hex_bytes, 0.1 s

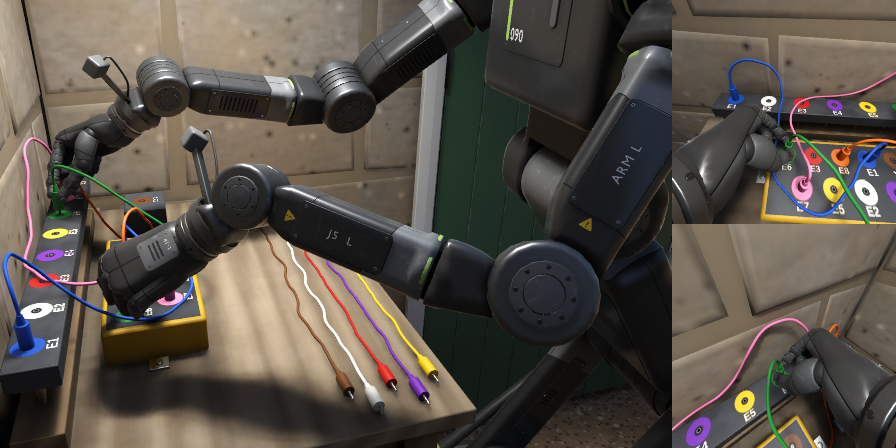R -410 322 829, -32 80 -51, -85 1 53, 1, tips 15 36 124, 16 58 126, 7 45 64, -10 43 57, -22 42 52. L -250 374 625, -39 79 48, 79 1 62, 0, tips 15 -36 124, 17 -58 126, 7 -45 64, -10 -43 57, -22 -42 52. Base. Camera 460, 1 41 91, 100 -2 0

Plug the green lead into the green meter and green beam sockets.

7E980481B8057F9804FFF8008008008008008008008008008008008007FE7FB7EF7EC7FF814800800800FFF800800800800800800800800800800800800800800800800800800
